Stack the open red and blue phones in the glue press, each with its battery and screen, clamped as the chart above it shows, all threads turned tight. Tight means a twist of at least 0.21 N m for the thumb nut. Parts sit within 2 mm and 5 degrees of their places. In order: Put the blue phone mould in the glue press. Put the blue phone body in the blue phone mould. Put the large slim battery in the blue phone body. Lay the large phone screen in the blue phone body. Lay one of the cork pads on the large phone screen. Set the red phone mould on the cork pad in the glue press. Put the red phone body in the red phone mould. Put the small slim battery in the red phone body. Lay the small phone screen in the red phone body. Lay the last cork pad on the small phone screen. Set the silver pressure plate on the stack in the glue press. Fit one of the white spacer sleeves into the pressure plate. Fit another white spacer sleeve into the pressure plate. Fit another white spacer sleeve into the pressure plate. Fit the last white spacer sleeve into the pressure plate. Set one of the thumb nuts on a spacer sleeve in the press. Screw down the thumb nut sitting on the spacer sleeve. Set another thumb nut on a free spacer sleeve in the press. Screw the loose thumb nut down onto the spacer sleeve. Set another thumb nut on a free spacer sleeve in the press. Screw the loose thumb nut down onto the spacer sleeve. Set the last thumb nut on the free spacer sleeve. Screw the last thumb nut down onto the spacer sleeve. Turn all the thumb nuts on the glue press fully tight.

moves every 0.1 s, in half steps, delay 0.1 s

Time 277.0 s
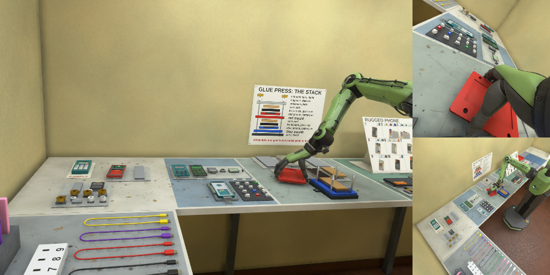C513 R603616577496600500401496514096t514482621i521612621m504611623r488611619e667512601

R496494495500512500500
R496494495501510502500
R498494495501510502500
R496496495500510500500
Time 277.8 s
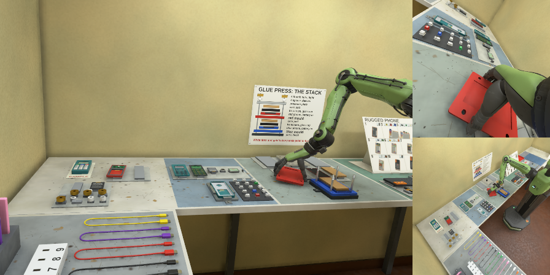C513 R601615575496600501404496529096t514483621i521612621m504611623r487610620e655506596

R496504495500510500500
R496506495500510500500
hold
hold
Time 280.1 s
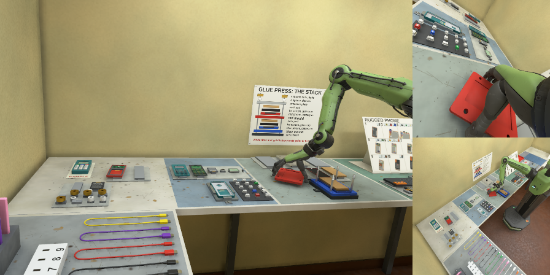C513 R600616574496600501407496536096t515477617i521616618m504616619r487616616e648505592

hold
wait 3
R502500504
R505500506
R506500508501502502500
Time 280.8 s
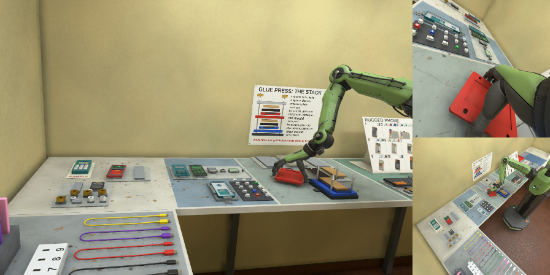C513 R601616575496600501407496536096t515477618i521616618m504616619r487616616e650505593

R504500509
R504502509
R505502511
R505502511501502502500
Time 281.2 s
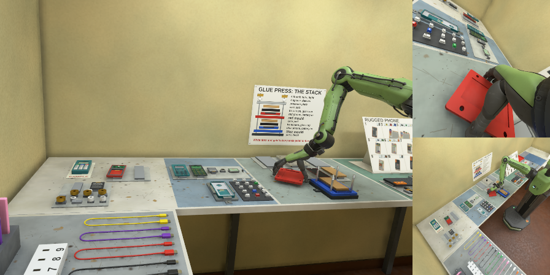C513 R602616577495600502407495537096t515477618i521616618m504616619r487616616e653507595

R504500509
R506502508
R504502509
hold
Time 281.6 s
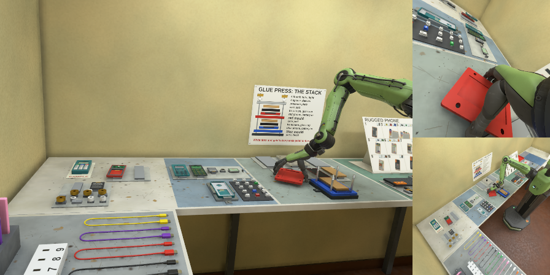C513 R603617579495600502408495538096t515477618i521616618m504616619r487616616e657508597

hold
hold
hold
hold
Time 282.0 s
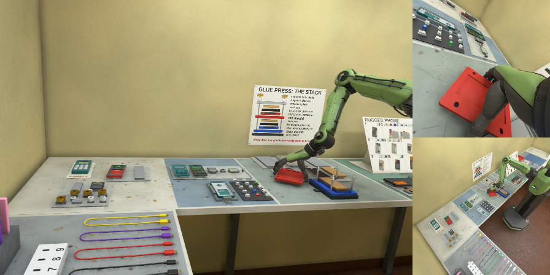C513 R603617579495600502408494538096t515477618i521616618m504616619r487616616e657508597

R502500499t500504502i501494503m500496503r500496503
Rt500510505i501493504m500495503r500495503
Rm500495503r500495503
Rt501503502i500501500m500494503r500495503
Rt501497498m500495503r500498501
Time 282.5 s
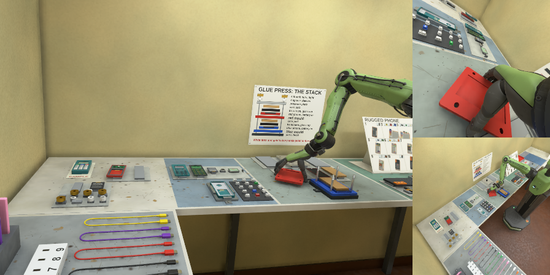C513 R603617579495600502408494538096t514481620i521613621m504612623r487612619e657508597

Rt501512503i499491503m500497500
R500500500500502500500t500524506i499485505m500496500r500497501
Rt500533506i499482505m500494499r500497501
R500500500m501492501r500496501
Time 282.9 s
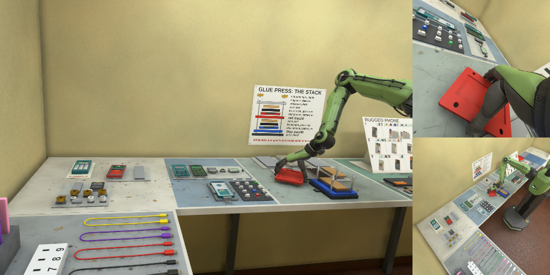C513 R603617579494600502408494539096t515485621i521612621m504611623r487611620e657508597

Rt499529505i500482505r501495501
hold
Rr501496501
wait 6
R500496500e500496500
R500486500e500484500
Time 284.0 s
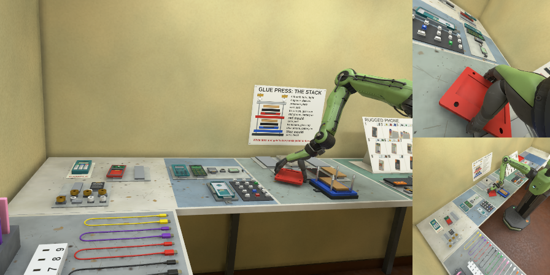C513 R603616579495600502408494539096t515485621i521612621m504611623r488611619e657508597

R500474500e500474500
R500474500e500474500
R500484500e500486500
Re500496500
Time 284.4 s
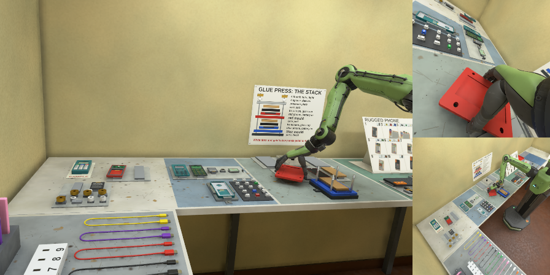C513 R603612579495600502408494539096t515485621i522612621m504611623r488611619e657504597

Rt498527504m500491501
hold
hold
R499498498
R499492498e500494500
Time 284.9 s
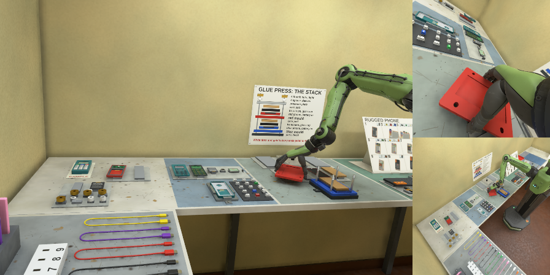C513 R603612580495600502408494539096t515485621i522612621m504611623r488611619e657504597

R499482498e503482501
R502468499e503470501
R502456499e505460502
R502444499e513458505
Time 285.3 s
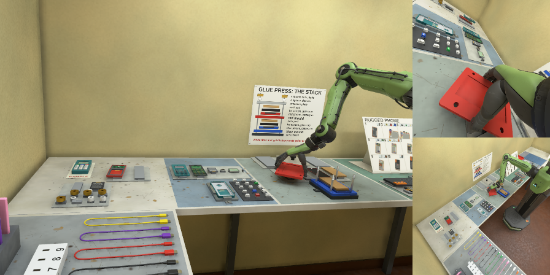C513 R603607579495600502408494539096t515485621i522612621m504611623r488612619e657498597

R500440500e518458507
R500444500e513458505
R500450500e503456501
R500450500500500496500e500456500
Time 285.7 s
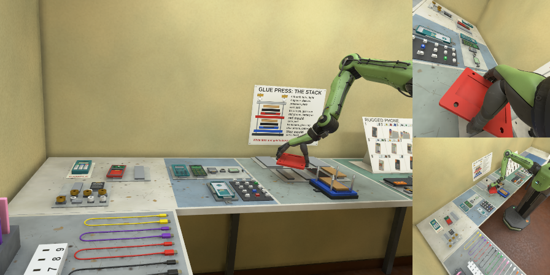C513 R603596579493600502408492538096t515485621i522612621m504611623r488612619e660488598

R500448500i500480506m500490502r499495502e503456501
R502450499e500454500
R502452499e497454499
R500450500e500456500
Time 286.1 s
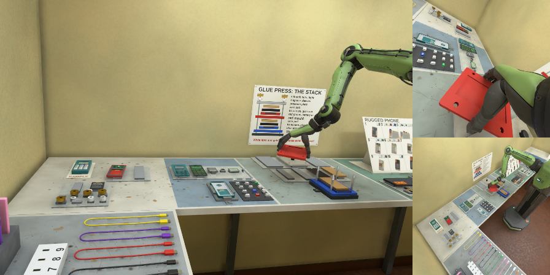C513 R603586579493600503408493538096t514486621i522612621m504611623r487612619e660478598

R500450500t498525504r500493502e500454500
R500450500e500454500
R500456500e492452497
R500466500e481452491
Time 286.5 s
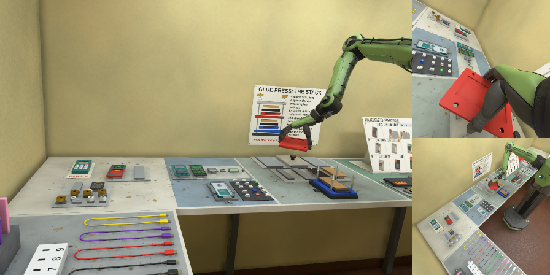C513 R603576579493600503408493538096t514485621i522612621m504611623r487611619e659468598

R500478500e483468492
Re494490496
hold
hold
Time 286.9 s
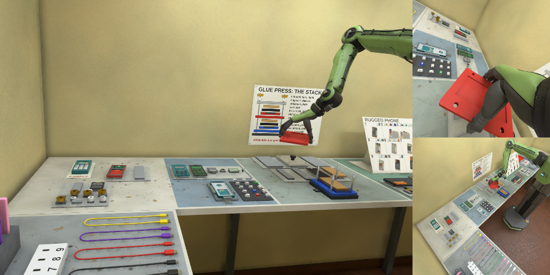C513 R603572580495600502408494538096t514485621i522612621m504611623r487611619e657464597

hold
hold
R501498497
R505498496500498500500
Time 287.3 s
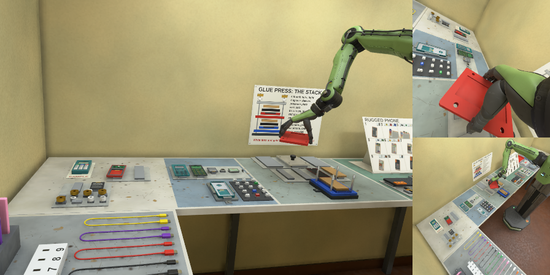C513 R603573580495600502408494538096t514485621i522612621m504611623r487611619e657464597

R510498493500496500500
R514500492500494500500
R520500487498492501500
R525502482498488501500
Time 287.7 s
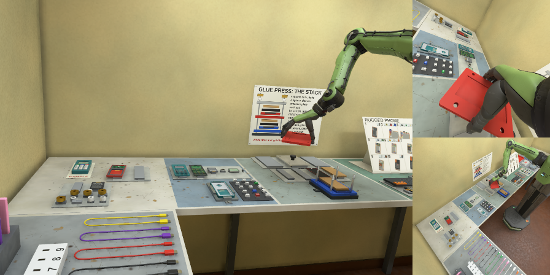C513 R606573578495600502406494535096t514485621i522612621m504611623r487611619e664467600

R531508477498486501500
R537516475497484499500
R544526472497480499500
R547532468498478501500
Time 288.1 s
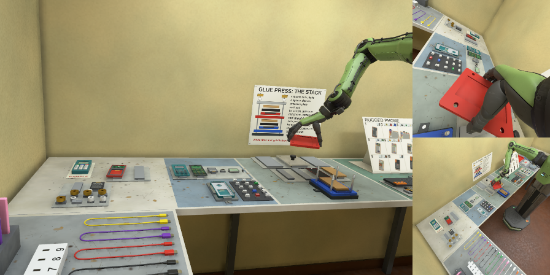C513 R614576573495600499403495523096t514485621i522612621m504611623r487611619e681478603

R550540465496478502500i499480505m501490501r501494502
R552544464496476502500
R554546463497476499500
R552542464497476499500
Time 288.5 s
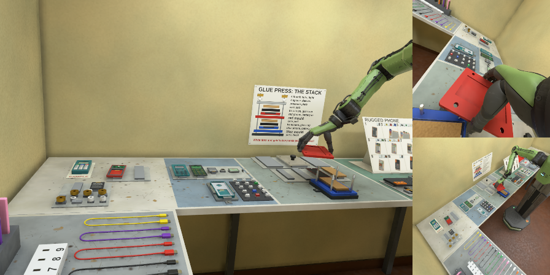C513 R625585565494600496400495506096t514485621i522612621m504611623r488611619e701495600

R551536466497476499500
R549530467497478499500
R546522471497480499500
R541518473497482499500
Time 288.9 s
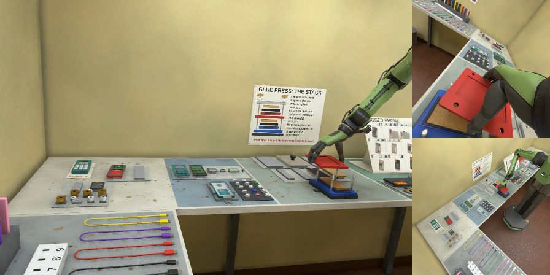C513 R635592558496600494401495490096t514485621i522612621m504611623r488611619e711501596

R533512476498484501500
R527508481498486501500
R520504487499490498500
R516502491499492498500
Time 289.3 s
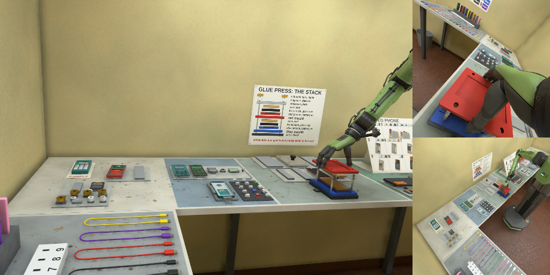C513 R641594554496600492402495480096t514485621i522612621m504611623r488611619e715502595

R509500491
R505500496500498500500
R503500497
hold
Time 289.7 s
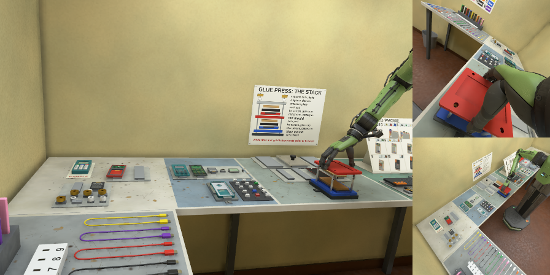C513 R643594553496600492403495478096t514485621i522612621m504611623r488611619e716502595

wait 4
R498498501t499524504
hold
R496498502
hold
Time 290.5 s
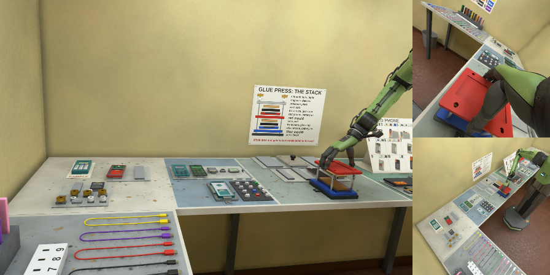C513 R642594553497600492403495478096t514485621i522612621m504611623r488611619e715501595

R497498499503500501500
R497498499
hold
R498500501
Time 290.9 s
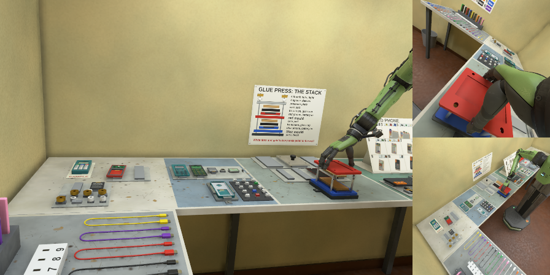C513 R642594553496600493403495478096t514485621i522612621m504611623r488611619e715502595

hold
hold
hold
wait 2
R499504498e498504501
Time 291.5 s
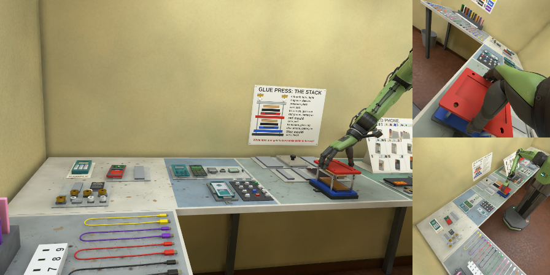C513 R642594554496600493403495478096t514485621i522612621m504611623r488611619e715502595

R499508498e498510501
R500508500e498508501
Re500504500
hold
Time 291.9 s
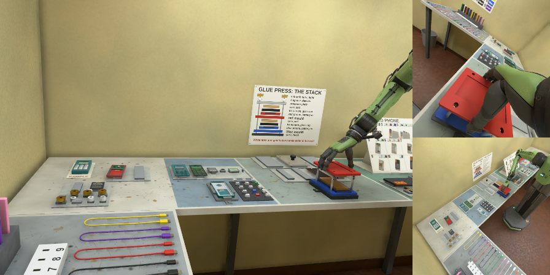C513 R642596554496600493403495478096t514485621i522612621m504611623r488611619e715503595

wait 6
R501500497
hold
R501498497
hold
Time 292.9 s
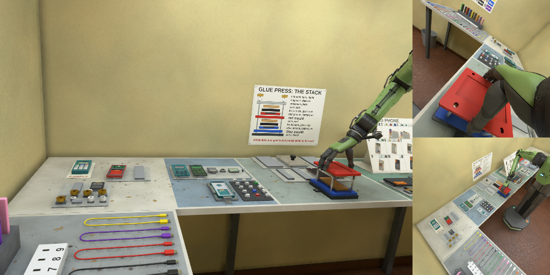C513 R642596554496600493403495478096t514485621i522612621m504611623r488611619e715503595

hold
R499500498
hold
hold
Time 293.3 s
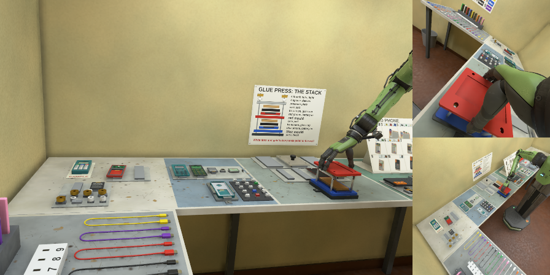C513 R642595553496600493403494478096t514485621i522612621m504611623r488611619e716503595

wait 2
R500502500
R500506500e498506501
R499508498e498510501
R499508498e498510501
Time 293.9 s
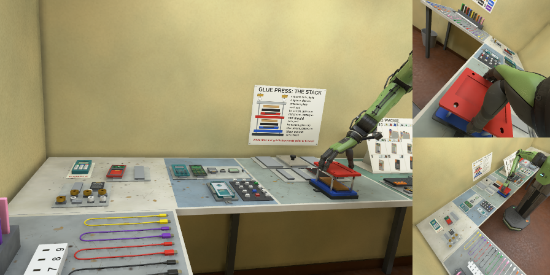C513 R642597553496600493403495478096t514485621i522612621m504611623r488611619e715504595

R499506498e500510500
R500506500e500508500
R500504500e500508500
R500502500t500523504m500490501r500493502e498506501
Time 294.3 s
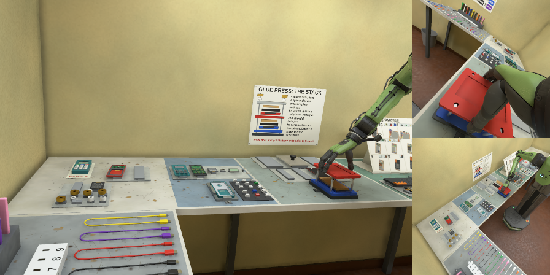C513 R642598553496600493403495478096t514485621i522612621m504611623r488611619e716506595

Re500504500
R499500498
hold
hold
R499502498
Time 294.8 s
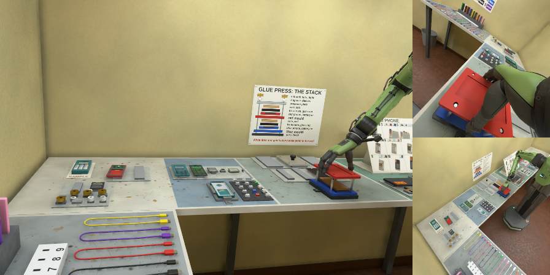C513 R642598553496600493403494478096t515485621i521612621m504611623r487611619e716506595

R499512498t498523504r500494502e498514501
R499528498e500530500
R500542500e505544498
R499548498e506550495
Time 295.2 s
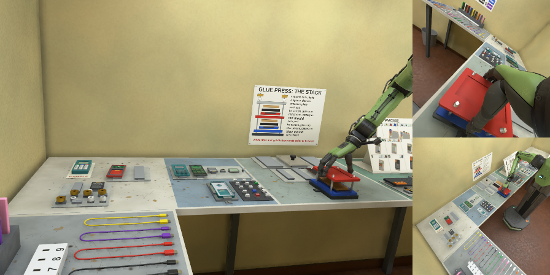C513 R642603553496600493403495478096t515484621i521612621m503610623r487611619e715511595

R500546500t501529505i499482505m501492501r501496501e500546500
R498534501e504536498
Re502516499
R499500498501500502500
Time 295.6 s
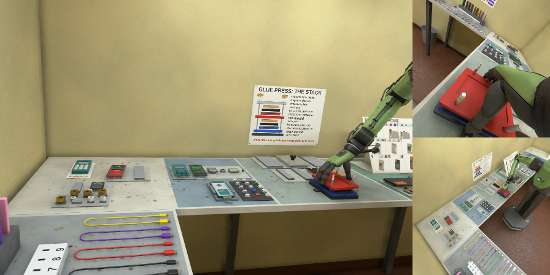C513 R642610553496600493403495478096t516485621i521612621m504611623r488611619e715518595

Rt499528504r500496501
hold
hold
Rt499518504i500488504m500494501r500497501
Rt500503501i500497501m500498500r500499500
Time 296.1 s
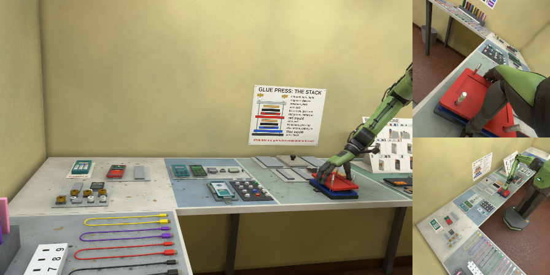C513 R642610553496600493403494478096t516486621i522613621m504612622r488612619e716518595

Rt500498499i500500499m500501499r500501500
Rt500497499i500502499m500502499r500502499
Rt500497498i500503498m500503498r500503498
Rt502496497i500504497m500504497r500504497
Rt501495497i500502498
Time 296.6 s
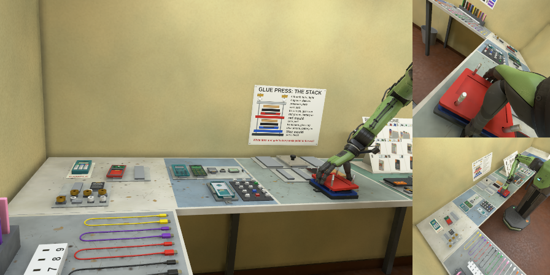C513 R642610553495600493403494478096t516481619i522616619m504614621r488615617e716518594

Rt498496498
Rt498498499r500501499
hold
hold
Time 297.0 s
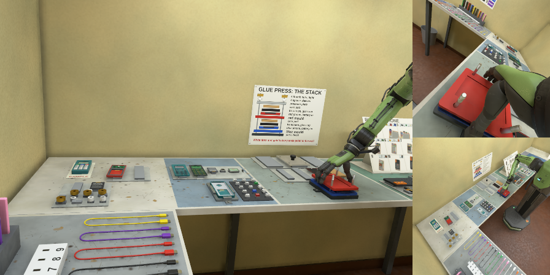C513 R642610553496600493403494478096t515477617i522617617m504617619r487618615e716518595

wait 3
R502498499
R502488499e496488502
R500472500e498472501
R500456500e495456502
R500446500e488446508
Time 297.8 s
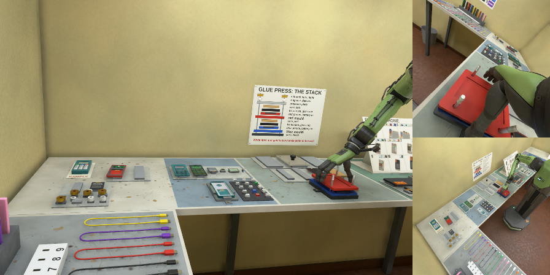C513 R642606553496600493403495478096t515477617i522617617m504617619r487618615e715513595

R503442501e484442509
R503446501e492448506
R503450501e498454501
R503458503e508462494
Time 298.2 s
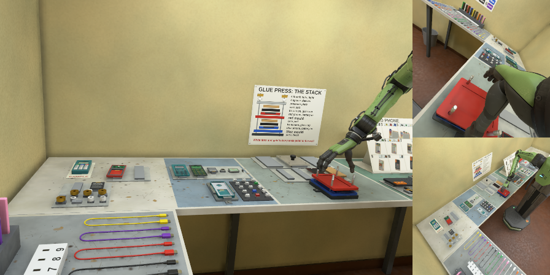C513 R642595553497600493403496477096t515477617i522617617m504617619r487618615e714501596

R503474503e514476492
hold
hold
hold
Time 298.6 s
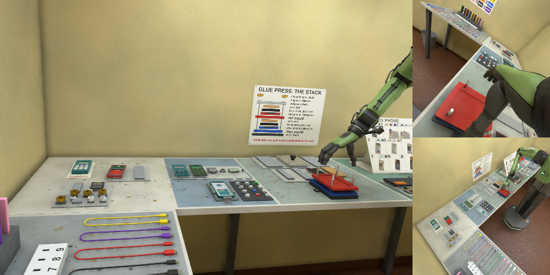C513 R642590553496600493403494478096t515477617i522617617m504617619r487618615e716498595

hold
hold
Ri500499501
Rt500502502i500497503m501499501r500493502
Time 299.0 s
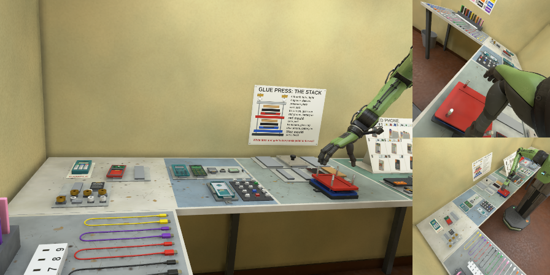C513 R642591553496600493403495478096t515477617i522617617m504617619r487618615e716498595

Rt500505504i501493505m501496503r500462503
Rt501509505i502490506m502492505r501430480
Rt500509504m502491505r502434455
Rr502462454
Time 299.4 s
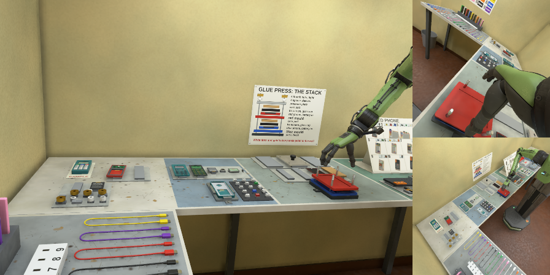C513 R642591553496600493403495478096t516483621i523610623m505612622r489562609e716498595

Rr501490473
hold
Rr500500494
hold
